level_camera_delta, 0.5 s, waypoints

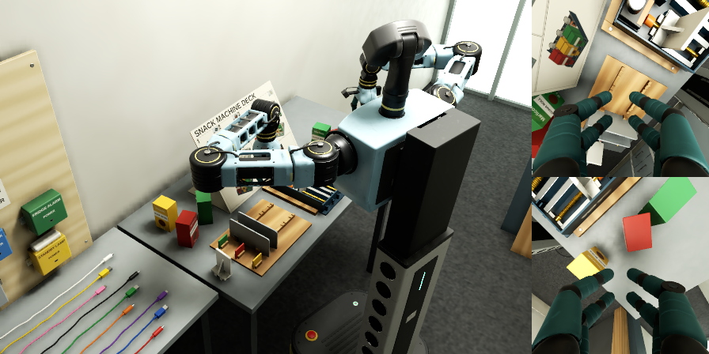R 354 983 1557, 0 100 0, -27 0 96, 16, tips 18 -16 131, 19 16 131, -19 16 131, -19 -16 131. L 12 998 1239, 4 99 -13, 99 -6 -15, 21, tips 19 19 131, 19 -19 131, -19 -19 131, -19 19 131. Base. Camera 1948, 0 63 78, 100 -1 0

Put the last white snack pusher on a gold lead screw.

R500500500500500500501t500499500i500500500m500500500r500499500 L404504352508431506501t500500500i500500500m500500500r500500500 B500500500
